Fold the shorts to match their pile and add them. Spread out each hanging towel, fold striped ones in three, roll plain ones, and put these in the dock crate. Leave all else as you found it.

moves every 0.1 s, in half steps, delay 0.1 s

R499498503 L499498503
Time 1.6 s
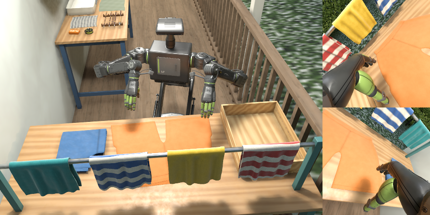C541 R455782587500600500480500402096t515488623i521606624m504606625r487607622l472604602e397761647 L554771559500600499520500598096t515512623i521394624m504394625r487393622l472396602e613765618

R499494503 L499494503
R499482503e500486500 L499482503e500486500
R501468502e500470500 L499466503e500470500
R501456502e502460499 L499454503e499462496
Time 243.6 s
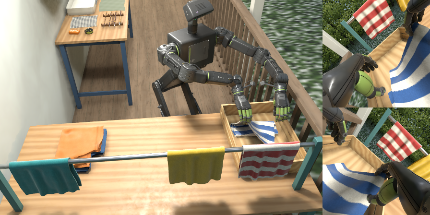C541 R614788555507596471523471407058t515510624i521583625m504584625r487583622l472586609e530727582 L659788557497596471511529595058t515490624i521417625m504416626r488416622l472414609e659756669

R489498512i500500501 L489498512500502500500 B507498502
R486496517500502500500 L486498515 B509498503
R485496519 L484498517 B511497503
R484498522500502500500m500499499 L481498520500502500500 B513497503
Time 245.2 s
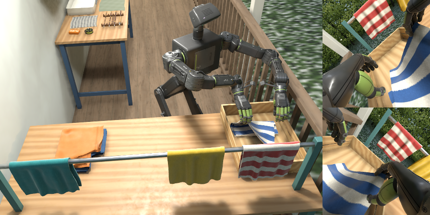C541 R614788554506596472523471407058t515510624i521583625m504583625r487583622l472586609e538725559 L659788557497596471511529595058t515490624i521417625m504416626r488416622l472414609e674759669

R491496511 L491498511 B506499502
R494498506 L494498506 B504499501
Ri500501501
hold
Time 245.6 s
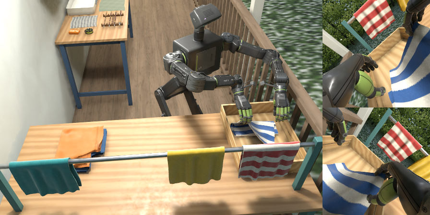C541 R614788554506596472523471407058t515510624i521583625m504583625r487583622l472586609e539724557 L659788557497596471511529595058t515490624i521417625m504416626r488416622l472414609e675759668

hold
Rm500499500
hold
hold
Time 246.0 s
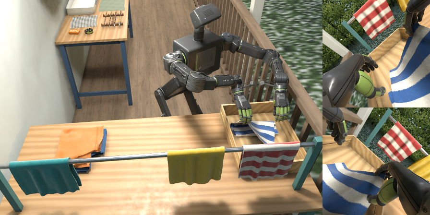C541 R614788554506596472523471407058t515510624i521583626m504583625r487583622l472586609e539725557 L659788557497596471511529595058t515490624i521417625m504416626r488416622l472414609e675759668

Ri499500499
Rt500505500i500497499m500495500r500495500l500495500 L497498497t500495500i500505500m500505500r500505500l500506500
R497498499i500496500 L495500489502502499500
R497498497t500505500i500495500m500495500r500495500l500496500 L492502480504504501500t500495500i500505500m500505500r500505500
R496500495t500504500i500495500m500495500r500495500l500496500 L490504469508504500500t500492499i500504499m500502499
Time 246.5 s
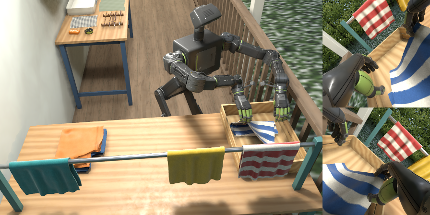C541 R614788554506596472523471407049t515514624i521579626m504579625r487579622l472581609e539725557 L658789555496596472513528595049t515485624i521421625m504421626r488421622l472420609e674759665

R496500495t500504500i500495500m500495500r500495500l500495500 L489508464508504500500t500498500i500501500m500501500
R496500495t500504500i500495500m500495500r500494500 L488510462508506500500t500492499i500505499m500503499
R496500495t500504500i500495500m500495500r500494500l500495500 L487512464508506500500t500502500i500499500m500501500
R498500494t499504500i500495500m500495500r500494500l500495500 L485514465510506499500i500499500
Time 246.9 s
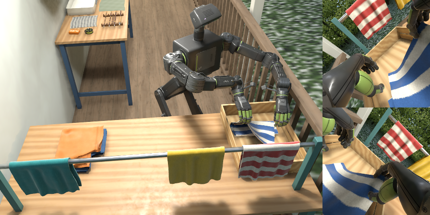C541 R613789553506596472523471407039t516519624i521573625m504573625r487572622l472576609e539725557 L656791547495598479516521596040t515479624i521425625m504424625r488422622l472420609e669758655

R498500492t499504500i500495500m500495500r500494500l500495500 L485516467510506499500
R498500492t500504500i500495500m500495500r500494500l500495500 L484518467509506501500
R496500493t500505500i500495500m500495500r500494500l500495500 L482520470508506500500
R498500494t500505500i500495500m500495500r500494500l500495500 L481522472508506500500
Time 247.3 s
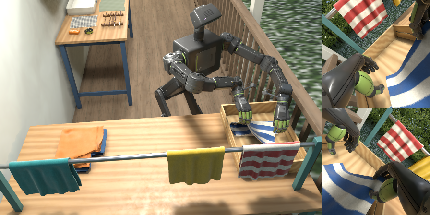C541 R613789551506596472523471407028t515524624i521566625m504566625r487565622l472569609e538725557 L653796540494599487521514597045t515483624i521423625m504423625r488422622l472420609e663758644

R498500494t500505500i500495500m500495500r500494500l500494500 L480522477508506498500
R498500494t500505500i500495500m500495500r500494500l501494500 L479524479506504498500
R496500495t500505500i500495500m500494500r500494500l501494500 L480526481506504500500
R498500494t500505500i500494500m500494500r500494499l500494500 L482530483508506500500
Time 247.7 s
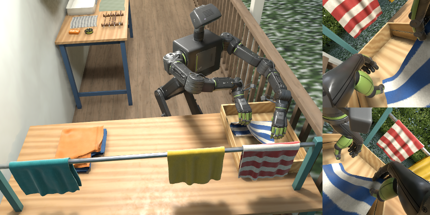C541 R613790549506596472523471407016t515529625i521560626m504560626r487557622l473562609e537726556 L649802535494600493525508596045t515483624i521423625m504423625r488422622l472420609e656758636

R498500494t500505500i500494500m500494500r500494499l500495500 L483530486508506498500
R498500494t500505500i499494500m500494500r500494500l500495500 L487534492506504498500
R498500494t500505500i499494500m500494500r500495500l500494500 L493536498
R499500496t500506500i500494500m500494500r500495500l500494500 L496538501
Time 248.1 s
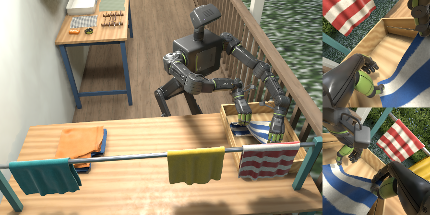C541 R613790547506596472523471407003t515535625i521553626m504553626r487550622l472555610e537726556 L646810532495600498528503596045t515483624i521423625m504423625r488422622l472420609e650760631

R499500496t500506499i500493498m500494499l500494500 L497534503500500500500
Rt500506500m500495499 L497526505
Rt500507500 L497514505
R498498501 L499504503
